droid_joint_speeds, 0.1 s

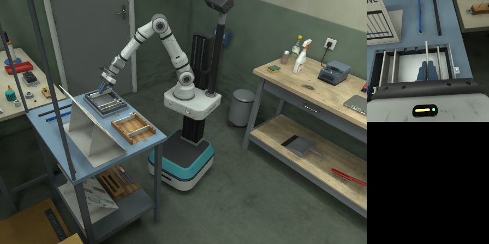R joints 48 22 118 -95 -21 -110, 508 -372 72, 64 -18 -74, -27 -96 0, 5. Torso joints 425. Base. Camera 1565 912 1071, -68 -41 -60, -56 83 7

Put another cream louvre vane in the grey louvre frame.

[-0.02, 0.06, 0.00, 0.16, 0.02, -0.15, 1.00, 0.000, 0.000, 0.000, 0.00]
